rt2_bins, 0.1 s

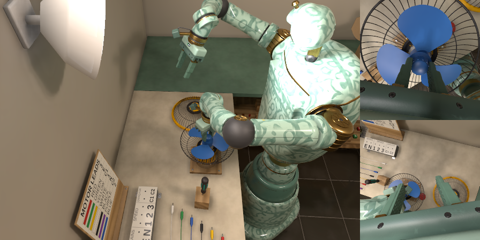R 483 -102 1275, 40 15 -91, 34 -94 0, 60. L 388 11 992, 1 -1 -100, -85 -52 0, 30. Base. Camera 552 761 1964, -4 -66 -75, -100 8 -2

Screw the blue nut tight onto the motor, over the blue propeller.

0 128 128 128 128 128 128 116 128 128 128 128 128 127 159 128 128 128
